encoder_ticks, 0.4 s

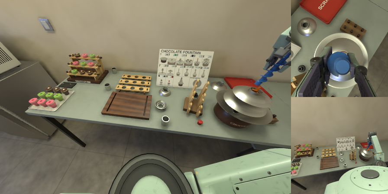R joints 81 111 -65 67 -101 100 -138, 678 -489 356, 27 -42 -87, -83 -56 1, 29. Torso joints 620. Base. Camera 236 10 551, 70 9 -71, 12 -99 0
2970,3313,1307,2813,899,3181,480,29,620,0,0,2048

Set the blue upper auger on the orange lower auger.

2973,3309,1296,2797,891,3170,457,20,620,0,0,2048
